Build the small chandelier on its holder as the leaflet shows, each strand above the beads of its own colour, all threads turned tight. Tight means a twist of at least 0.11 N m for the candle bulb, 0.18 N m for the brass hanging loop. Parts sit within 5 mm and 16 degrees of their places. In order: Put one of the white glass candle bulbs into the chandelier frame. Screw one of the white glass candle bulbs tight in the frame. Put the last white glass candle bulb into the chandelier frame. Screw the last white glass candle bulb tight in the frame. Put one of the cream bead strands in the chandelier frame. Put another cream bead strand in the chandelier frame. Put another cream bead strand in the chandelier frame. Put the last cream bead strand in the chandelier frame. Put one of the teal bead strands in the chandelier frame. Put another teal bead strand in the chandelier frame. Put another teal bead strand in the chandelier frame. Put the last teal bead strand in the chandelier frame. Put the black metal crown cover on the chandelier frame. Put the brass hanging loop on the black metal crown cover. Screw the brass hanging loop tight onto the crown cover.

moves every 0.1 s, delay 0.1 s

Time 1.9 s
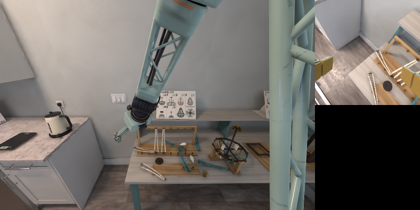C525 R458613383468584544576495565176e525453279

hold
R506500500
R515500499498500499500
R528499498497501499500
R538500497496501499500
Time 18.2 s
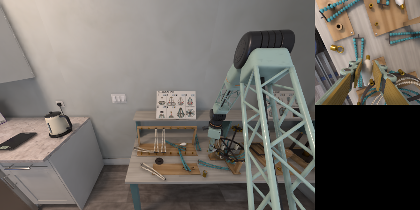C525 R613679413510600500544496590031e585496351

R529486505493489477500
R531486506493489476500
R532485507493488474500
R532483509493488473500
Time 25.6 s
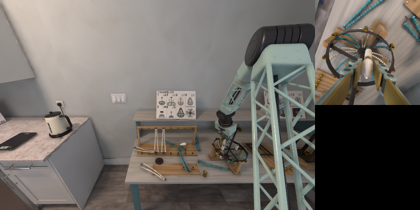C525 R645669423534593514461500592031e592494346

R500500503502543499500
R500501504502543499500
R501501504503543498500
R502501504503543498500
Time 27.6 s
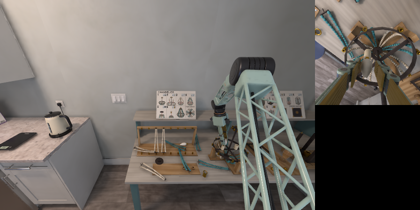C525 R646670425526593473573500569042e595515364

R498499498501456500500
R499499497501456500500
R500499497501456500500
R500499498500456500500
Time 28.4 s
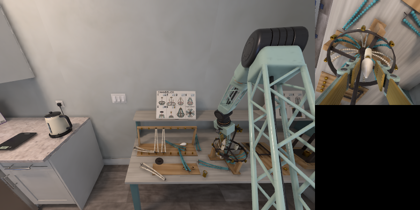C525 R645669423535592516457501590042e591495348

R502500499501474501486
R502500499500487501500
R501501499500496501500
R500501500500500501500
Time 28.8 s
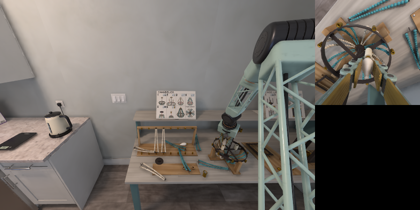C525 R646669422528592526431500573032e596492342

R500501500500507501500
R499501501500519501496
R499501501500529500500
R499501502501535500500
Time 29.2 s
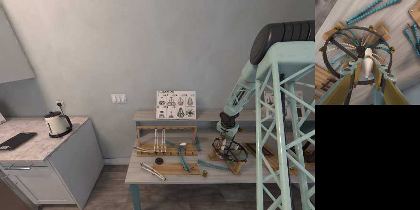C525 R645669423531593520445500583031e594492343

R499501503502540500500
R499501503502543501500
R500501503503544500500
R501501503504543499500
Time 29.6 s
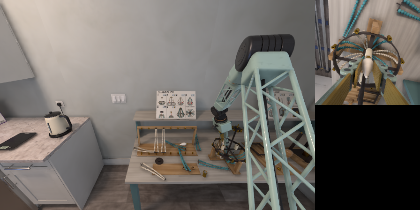C525 R645669423537593497500503600031e589499352

R501501503504543499500
R502502504503543499500
R502502504503544498500
R503502503503544497500
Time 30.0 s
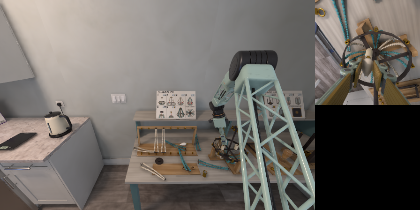C525 R645669424529592475559503581031e591510361

R503502503504543497500
R504502503504543498500
R504502502503543498511
R503502502502531497500
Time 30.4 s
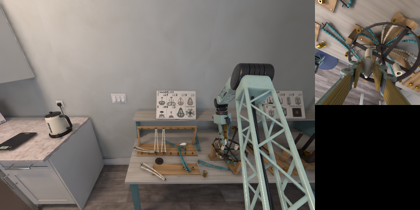C525 R646669425510592462595502531031e600522367

R502502501502514497500
hold
hold
R499499500501487499500
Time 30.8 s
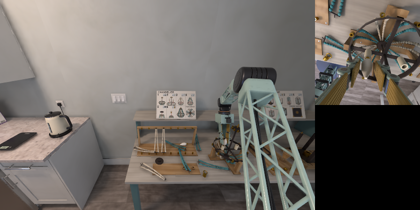C525 R647669425504592462599500511042e605525367

R498500500501470500500
R496499500500459499500
R498499499500456499500
R498499499500455499500
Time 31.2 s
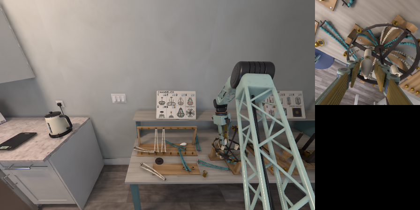C525 R646670425519593467586500551042e598520366

R498499498501455499500
R497499498501456499500
R498499498501456500500
R500498497501456500500
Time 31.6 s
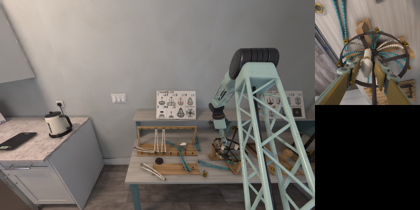C525 R645670424535592485539500592042e590508360

R500498497501456500500
R500499497500457501500
R501500497500457501500
R501500497500460501500
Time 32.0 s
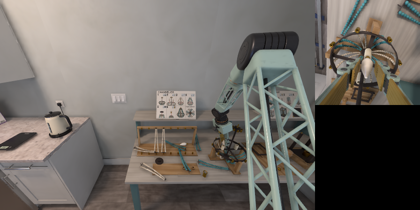C525 R645669423537592509476500597042e589497351

R501500497501464501500
R502500499501470501500
R502500499500482501500
R501500499500493501500
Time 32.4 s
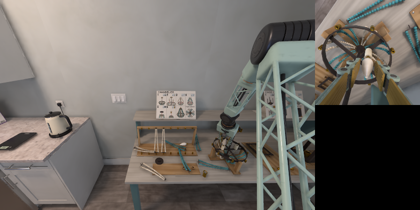C525 R645669422529592526433500575042e595492343

hold
hold
hold
hold
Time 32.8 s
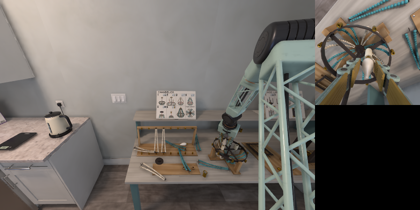C525 R646669422527592526431500573042e596491342

R500500500500500500486
hold
hold
hold
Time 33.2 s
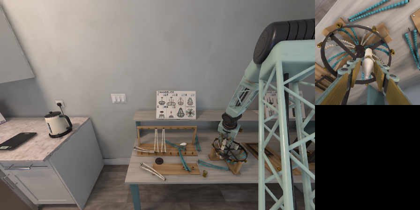C525 R646669422527593526431500573034e596492342

hold
hold
R500500500500507500496
R500500501500520500500
R499500502500530500500
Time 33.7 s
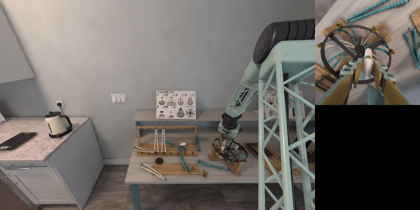C525 R645669422528592526434499575031e596492342

R499500503500536500500
R499501503502540500500
R500501503503542500500
R500501504503543499500
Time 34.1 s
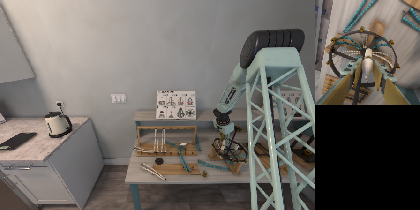C525 R645669423537593506478502598031e590497350

R501501504503543499500
R502501504504543499500
R502501503504542498500
R503501503504542498500
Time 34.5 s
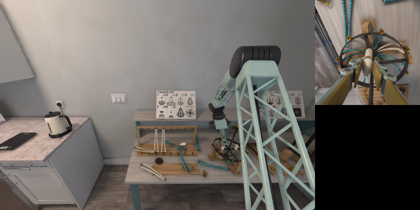C525 R645669424534592482540503592031e590507360

R503502503503543498500
R503502503503543498500
R503502503503543497500
R504502503503542497511
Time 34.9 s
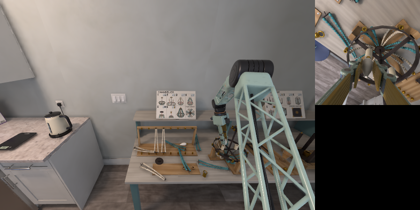C525 R646669425518592465586503551031e597520366

R503502502503529497500
R502502502502513498500
hold
hold
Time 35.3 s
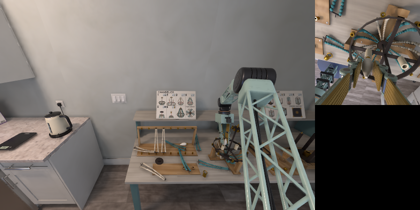C525 R647669425503592461599501511040e605526368

hold
R500499500501498499500
R499500500501485499500
R498500499501469499500
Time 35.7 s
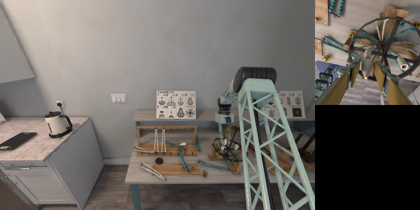C525 R647670425505592462599500512042e604525367

R497500499500458499500
R498499499500455499500
R498499499500455499500
R498498498501456500500
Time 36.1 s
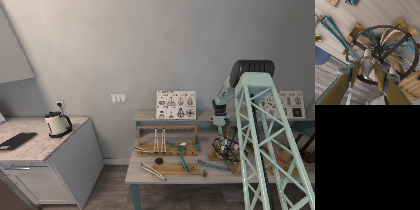C525 R646670425522593469581500559042e596517365

R498499498501456500500
R499499497501456500500
R499499497500456500500
R500499497500456500500
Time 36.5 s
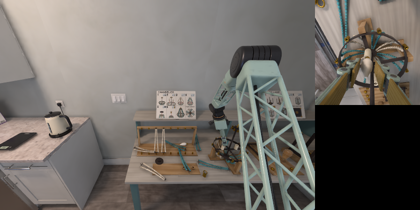C525 R645670424536593489530500596042e589505357

R500499497501457500500
R501499497501457501500
R501499498500460501500
R502500498500464501500
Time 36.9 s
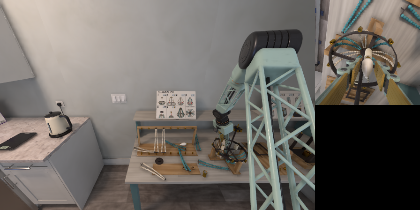C525 R645670423536592512468500595042e590495348

R502500498501471501486
R501500498501483501500
hold
hold
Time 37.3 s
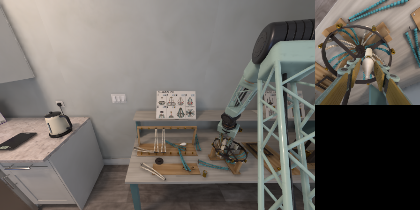C525 R645669422528592526432500573036e595492342

R501501500500503501500
R500501501500514501500
R499501501500526501496
R499502502500535500500
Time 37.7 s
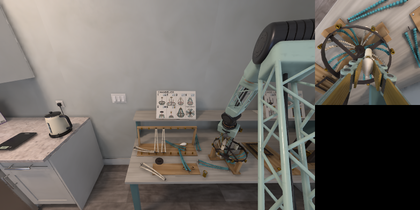C525 R645669422529593524437499578031e595492343

R499502503501539500500
R499502503502542500500
R500502504502543500500
R501502504503543499500
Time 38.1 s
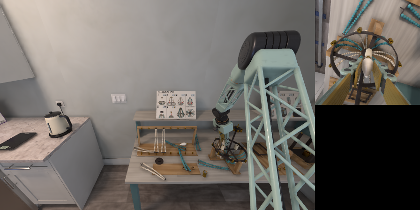C525 R645669423537593503487502599031e589498351

R502502503504543498500
R502502503505543498500
R503502503504544498500
R503502503503544498500
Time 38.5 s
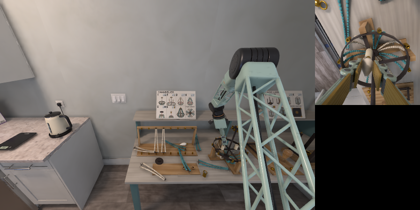C525 R645669424532592480548503588031e590509361

R503502503503543498500
R503503503504543497500
R504503503503544497500
R503503502502536497511
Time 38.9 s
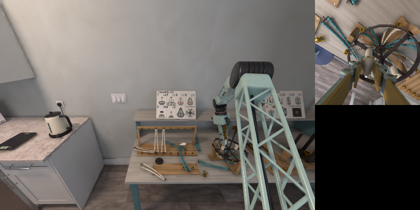C525 R646669425515592464590502543031e599521367

R502502502502519498500
hold
R501502501502500498500
hold
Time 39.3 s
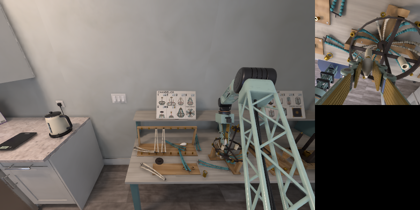C525 R647669425503592462599501511030e605526367

hold
hold
hold
R499500500500492499500
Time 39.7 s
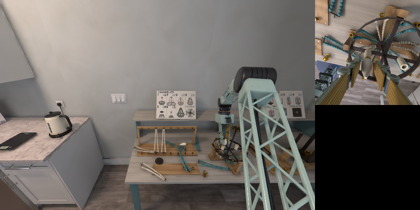C525 R647670425504593462599500511042e605525367

R498500500500476499500
R497500499500462499500
R497499498500456499500
R498499499501455499500
